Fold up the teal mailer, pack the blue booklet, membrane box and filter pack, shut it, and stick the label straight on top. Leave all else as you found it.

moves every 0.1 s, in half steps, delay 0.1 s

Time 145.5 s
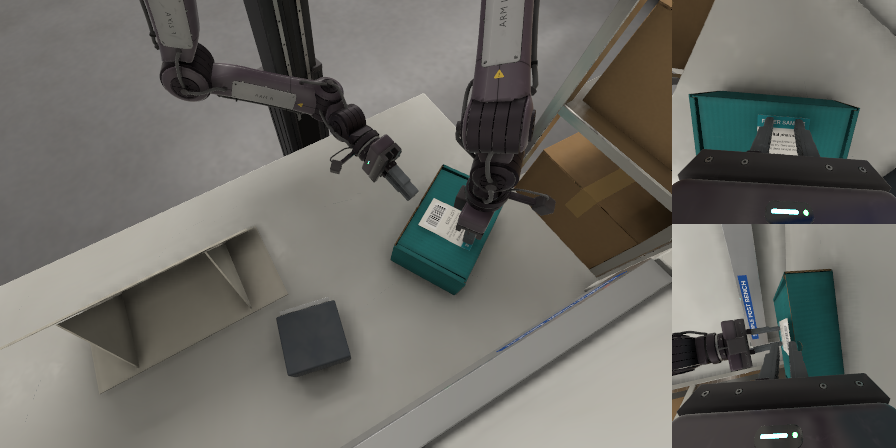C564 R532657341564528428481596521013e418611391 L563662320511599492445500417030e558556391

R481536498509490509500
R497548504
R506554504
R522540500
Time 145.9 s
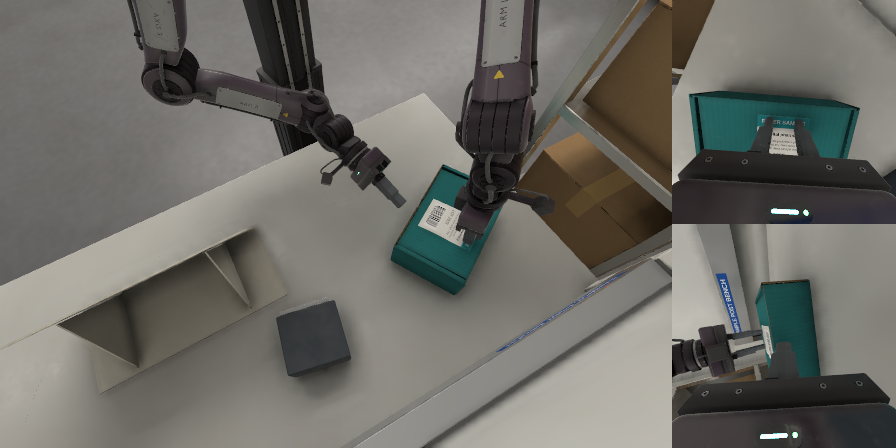C564 R530668340565534432477594524000e418611389 L563662320511599492445500417030e558556391

R532520493 L498508505
R529508490 L483508515
R519502493 L465508529
R508498498 L451510536e523504510
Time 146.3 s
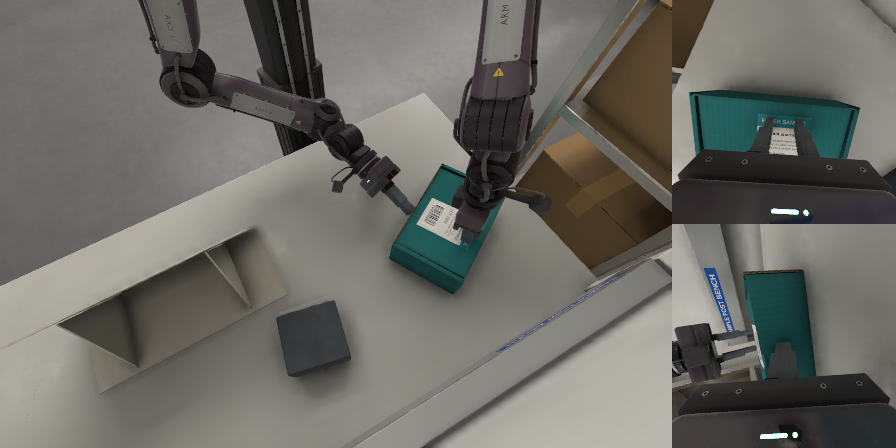C564 R536671338565534432477594524000e424613389 L559662323512599492445500417030e561555392

L446510539
L448508538
L447508536
L445508537
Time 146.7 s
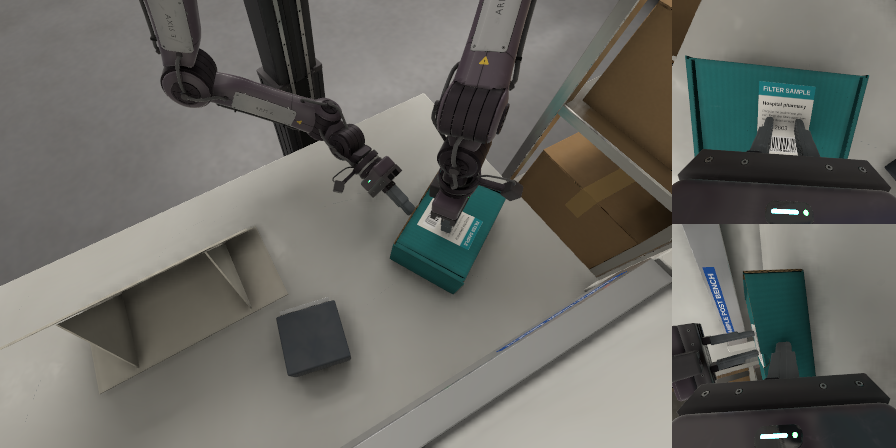C564 R536670339565534432477594524000e424613389 L549662329513599491445500417030e565554393

R500496500 L448502538
R482486518 L466466531
R462472535500500500512 L489426522499500503506
R453460535 L512418537495500503500
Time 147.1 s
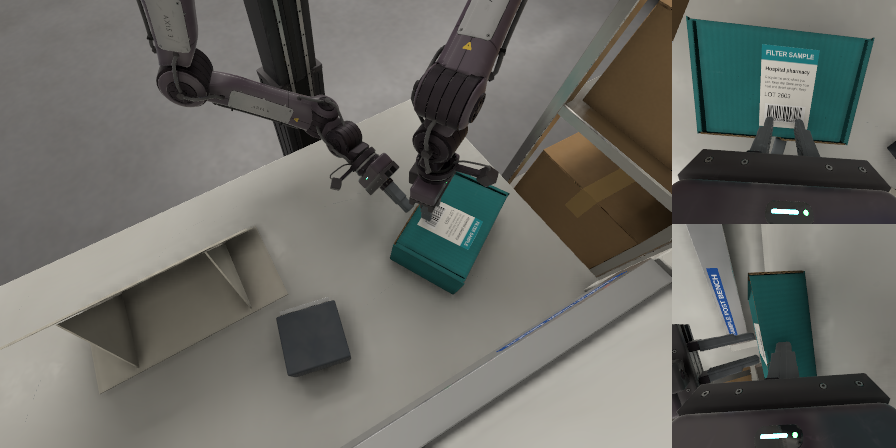C564 R532667342565534432477594525000e419611391 L544655334512599491445499417030e570550395

R456448523500500500526 L523432562488500504513e583452552
R460440509 L532444576484500504500e589454569
R464434500498500501531 L537450580484500504519
R463432494 L536452583484498504500
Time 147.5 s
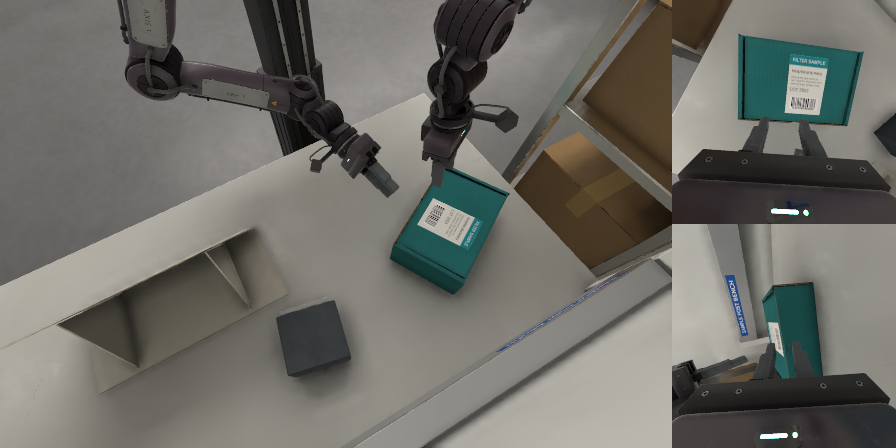C564 R522655344565534432476594525038e406606389 L550642349509598481445489417050e589540410

R466438495 L532456576487498505500
R477462498 L518474549492500502500
L505492518
hold
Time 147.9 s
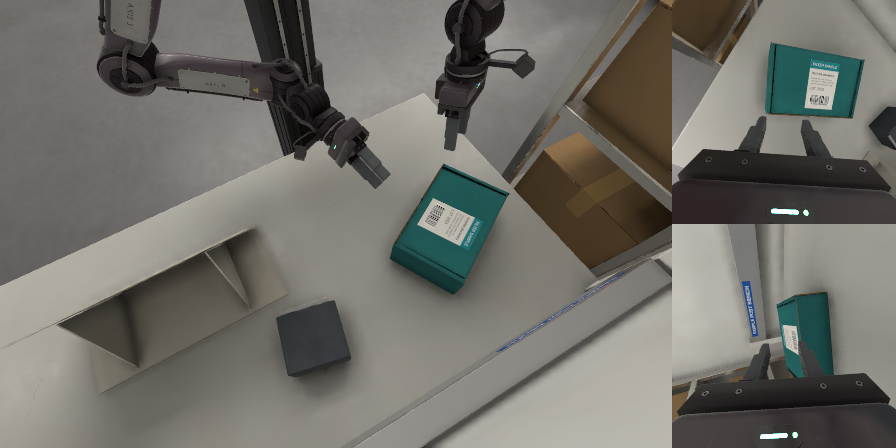C564 R518646344565534432476594524040e400602387 L554635360508596474445482418050e598536423

hold
hold
hold
R499498507 L498498505
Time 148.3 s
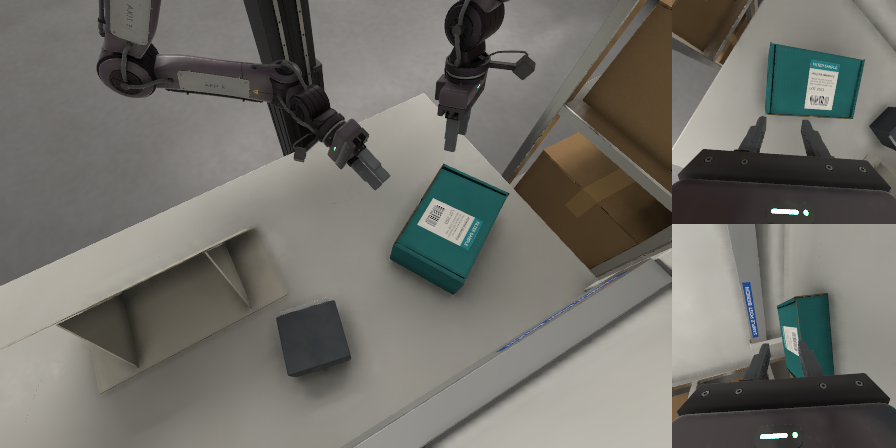C564 R518646343565534432476594524040e400603387 L554636360508596474445483418050e598536423

R500498509
L499498503
hold
hold
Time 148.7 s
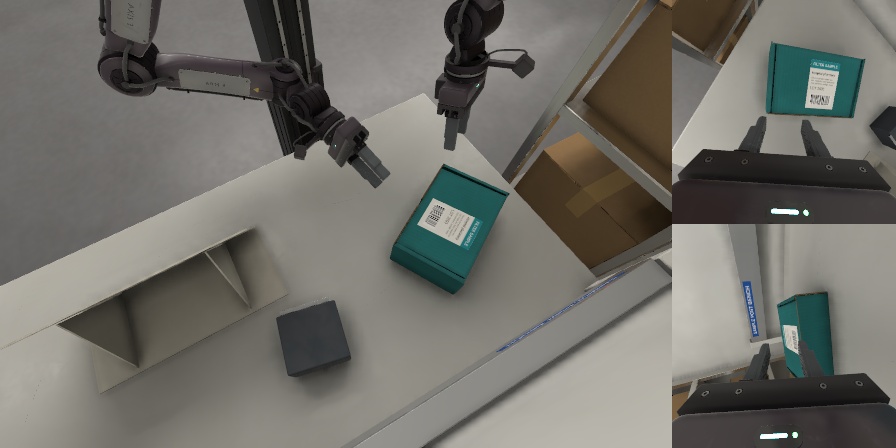C564 R518646344565534432476594524040e401603388 L554635360508596474445483418050e598536423

hold
hold
hold
hold
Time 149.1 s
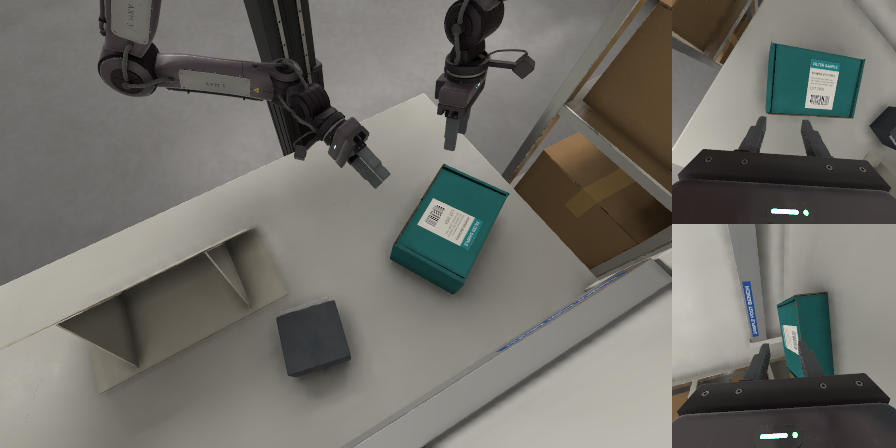C564 R518646344565534432476594524040e401603388 L554635360508596474445483418050e598536423

hold
hold
hold
hold
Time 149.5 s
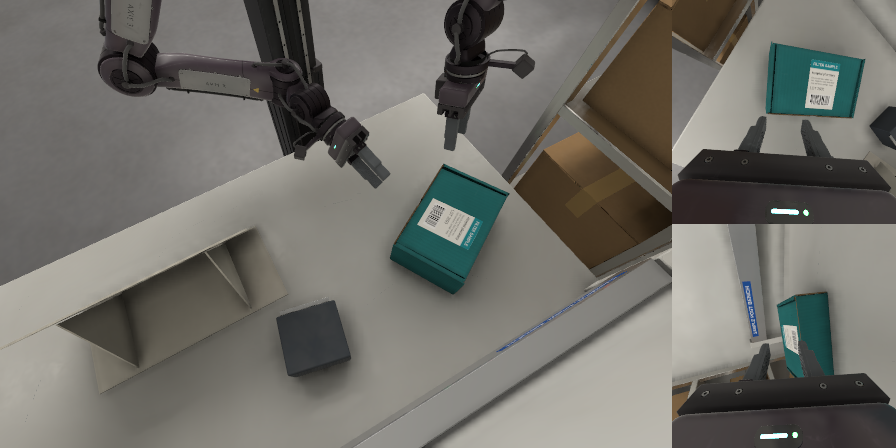C564 R518646344565534432476594524040e401603388 L554635360508596474445483418050e598536423

done
